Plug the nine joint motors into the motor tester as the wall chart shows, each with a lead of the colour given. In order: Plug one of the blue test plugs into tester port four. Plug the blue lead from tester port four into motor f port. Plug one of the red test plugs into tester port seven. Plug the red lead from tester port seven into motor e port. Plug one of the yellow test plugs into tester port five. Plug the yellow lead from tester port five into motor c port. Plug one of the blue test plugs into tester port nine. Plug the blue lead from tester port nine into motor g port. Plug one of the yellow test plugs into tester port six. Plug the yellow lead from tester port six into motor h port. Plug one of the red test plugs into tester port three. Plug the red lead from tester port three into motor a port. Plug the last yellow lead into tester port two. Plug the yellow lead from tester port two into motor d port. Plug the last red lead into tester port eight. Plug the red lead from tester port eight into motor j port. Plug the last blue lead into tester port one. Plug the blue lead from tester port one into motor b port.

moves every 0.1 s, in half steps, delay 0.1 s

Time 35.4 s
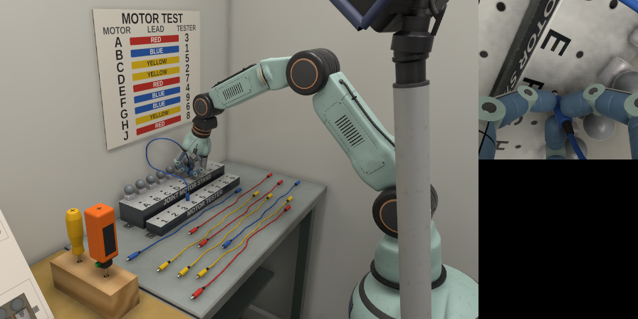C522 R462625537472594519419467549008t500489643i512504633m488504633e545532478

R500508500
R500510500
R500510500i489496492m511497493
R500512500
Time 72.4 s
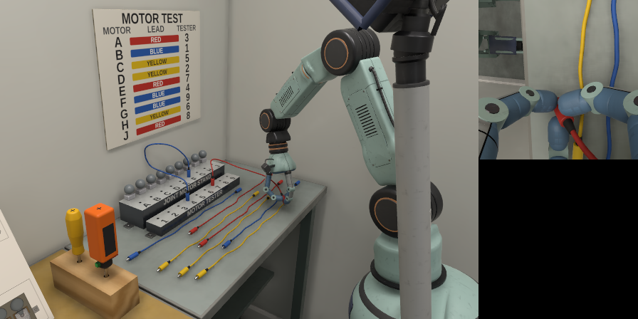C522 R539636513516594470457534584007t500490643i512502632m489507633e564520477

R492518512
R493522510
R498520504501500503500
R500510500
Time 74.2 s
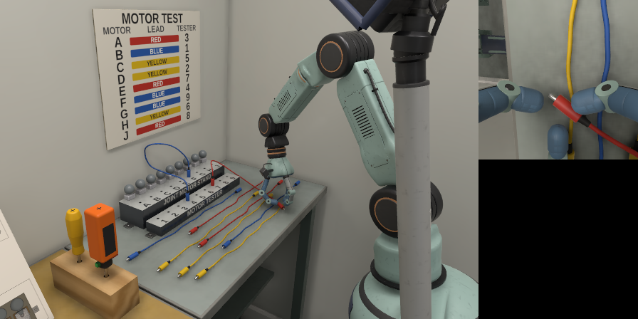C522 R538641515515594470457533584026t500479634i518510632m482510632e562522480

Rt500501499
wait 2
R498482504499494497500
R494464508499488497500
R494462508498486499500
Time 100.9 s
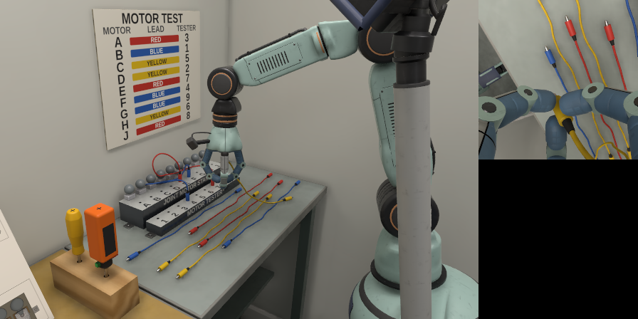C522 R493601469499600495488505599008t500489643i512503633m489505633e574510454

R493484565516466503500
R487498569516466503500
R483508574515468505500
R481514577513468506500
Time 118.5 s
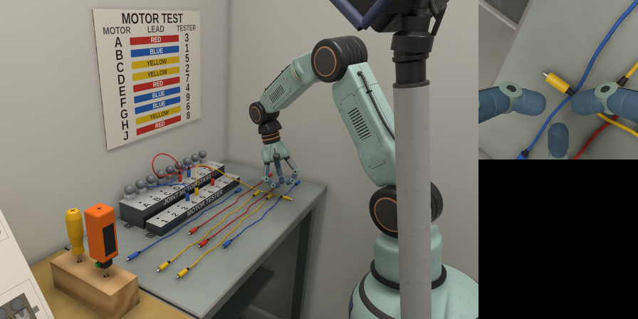C522 R540633534529594483418534547024t500480632i517510633m483510632e560525484

R515530492
R518536491
R515536492
R510530494
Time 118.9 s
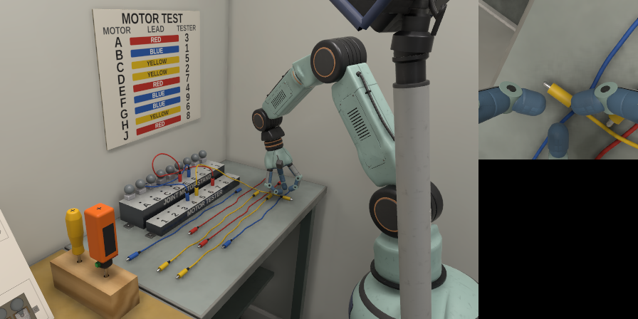C522 R543639532529594483418534547024t500480632i517510633m483510632e560526485

R504524497
R501520498
R501518498
R500510500
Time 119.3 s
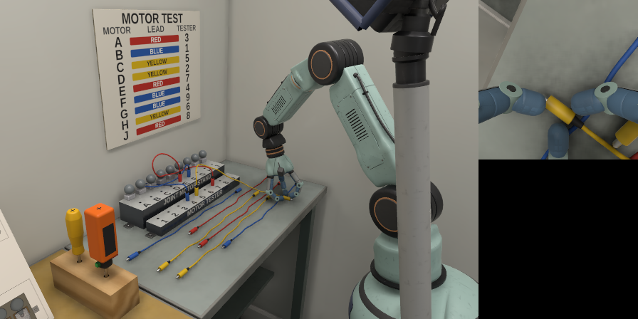C522 R544645531529594483419534547024t500480632i517510633m483510632e559528487

hold
Rm500501501
hold
hold
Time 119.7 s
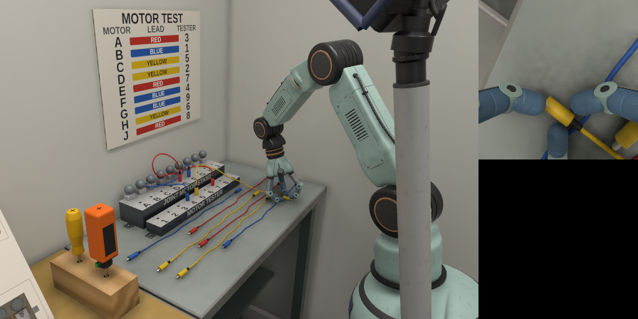C522 R544645531529594483418534547023t500480632i517510632m483509632e559528487

Rt500505500i496498500m504499501
hold
Rt500499500i495498500m504498500
Ri495498500m505498500
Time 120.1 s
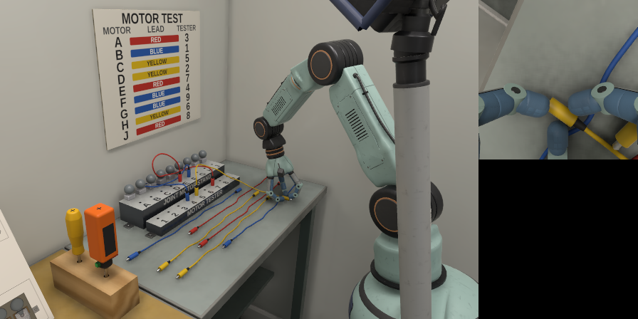C522 R544645531529594483418534547018t500483632i515508633m485508633e559527487

Ri495498500m505498500
Ri495498499m505498500
Ri494498499m505498499
Rt500503499i496499497m504499497
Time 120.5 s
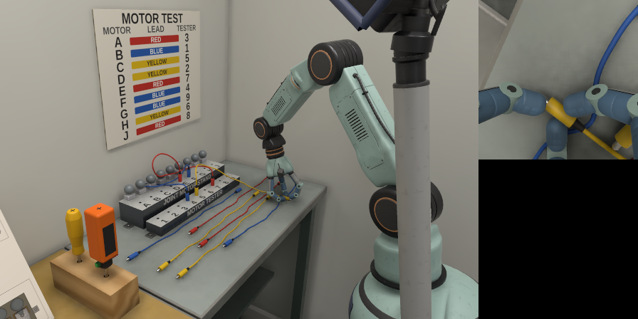C522 R544645531529594483418534547015t500480632i512506633m487506633e559528487

Rt500508496i490495492m510496492
Rt500513493i483492486m517492487
Rt500513492i481491484m519491485
Rt500513492i481491484
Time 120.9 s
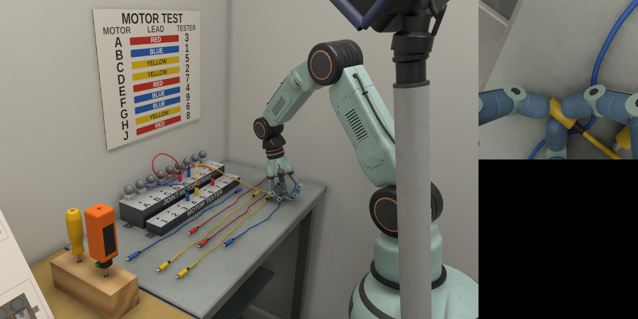C522 R544645531529594483418534547011t500484631i511505632m489505632e559528487

Rt500513492i480490484m520491484
hold
R500502500t500514492i480490483m520490483
R500494500
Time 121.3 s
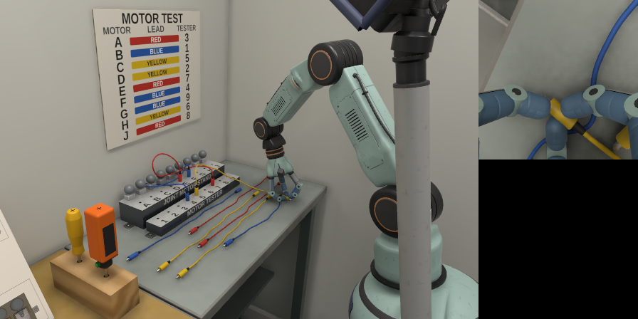C522 R544645531529594483419534547010t500484631i511505632m489505632e559528487

R500482500
R500462500
R500452500
R500466500
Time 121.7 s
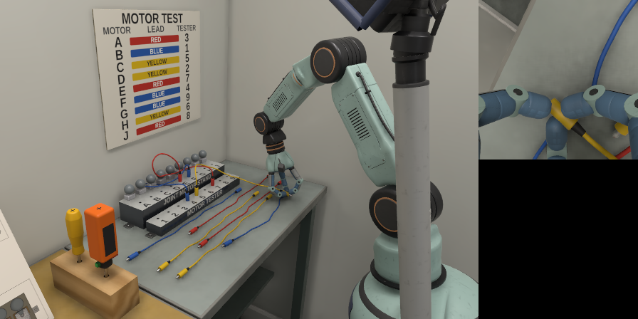C522 R544639531529594483418534547010t500485632i511505632m489505632e560526485

hold
hold
hold
Rt500507506i487493490m513493490
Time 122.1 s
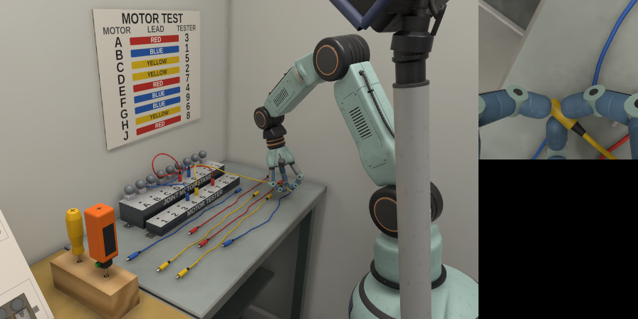C522 R544636531529594483418534547010t500485632i511505632m489505632e561524483

hold
Rm514494490
Rt500506500i485495490
Rt500506500
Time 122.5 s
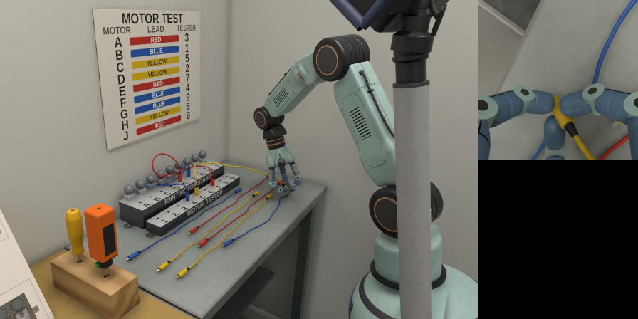C522 R544636531529594483418534547008t500488639i512504633m488503633e561524483

Rt500506501i487496492m513496492
hold
hold
hold
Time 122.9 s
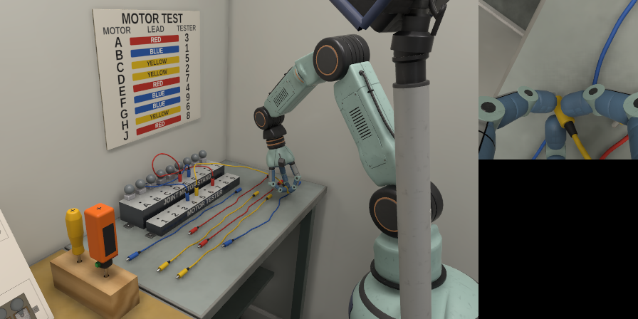C522 R544636531529594483418534547007t500490642i511505634m488504634e561524483

hold
R486488498503500504500
R468476493504500506500
R447462486508500511500
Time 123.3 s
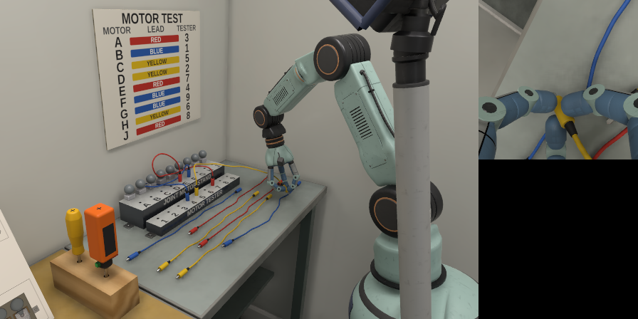C522 R541634531527595484418531547007t500490642i511505634m488505634e562523481

R431450482510500516500
R421442480511500519500
R418442481511500519500
R416446480511500519500
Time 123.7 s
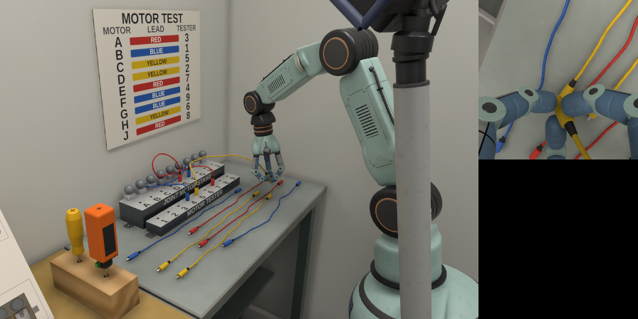C522 R526624527517598491415519549007t500490642i511505634m488505634e563520475

R413450478510502520500
R411458477510502520500
R409462477511500519500
R406466475511500519500
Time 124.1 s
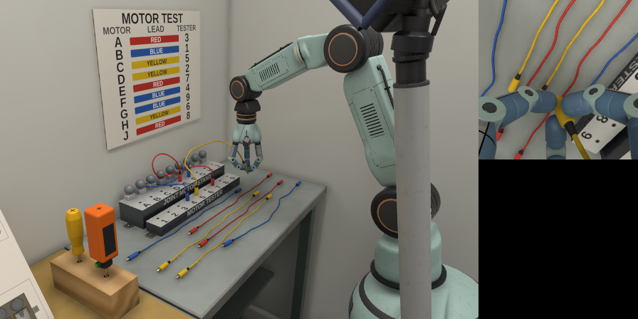C522 R506614523503600500414502551007t500490642i511505634m488505634e564517469

R406472475510500520500
R406474475510500520500
R406472475512500521500
R406472473513502519500
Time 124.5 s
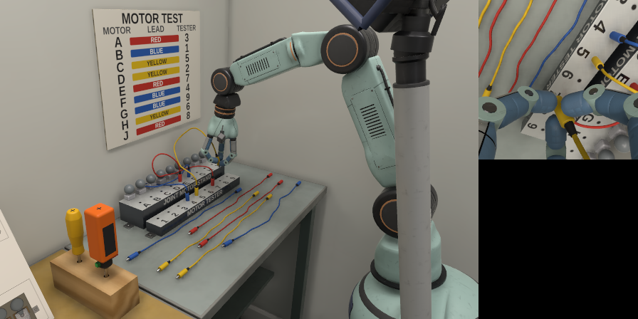C522 R485607517489599508415486550007t500490642i511505634m488504634e561517466

R405474472513502519500
R405482477511500519500
R402490478510500520500
R407506480511500519500
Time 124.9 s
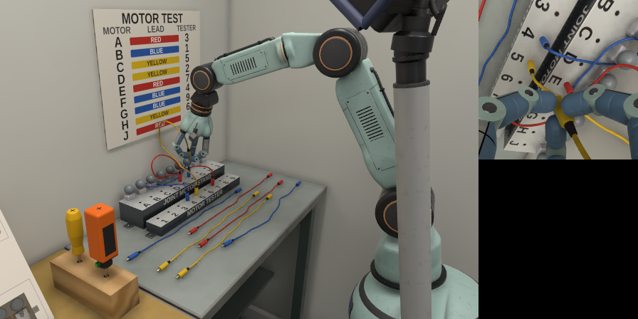C522 R464602511475595517418470549007t500490642i511505634m488504634e556519464

R419524484512500517500
R440536491507500512500
R464544496505500509500
R481550502
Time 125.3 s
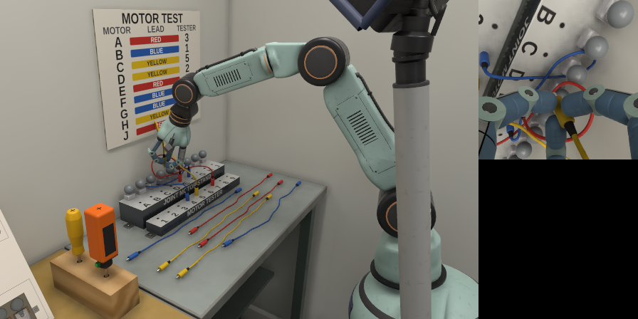C522 R448607508466591523422459547007t500490642i511505634m488504634e548524464

R490550502
R494544504
R496538503
R499522502
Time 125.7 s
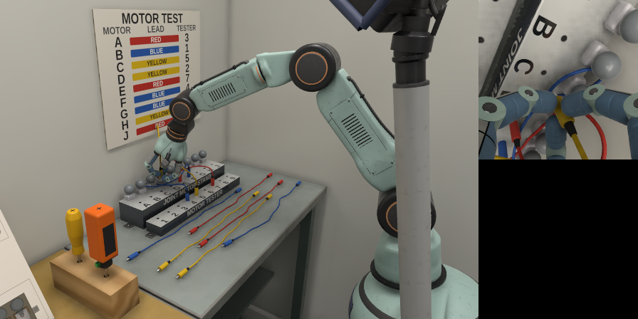C522 R445617509465591524422458547007t500490642i511505634m488504634e543528466

hold
hold
hold
R500512500501500503500
R500524500
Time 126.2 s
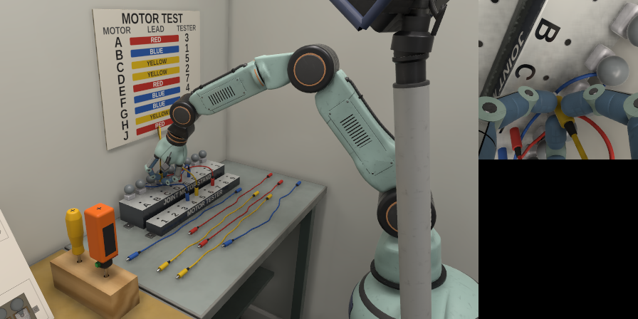C522 R445619509465591524422458547007t500490642i511505634m488504634e543528466

R500526500
R500518500502500501500
R501510498
hold
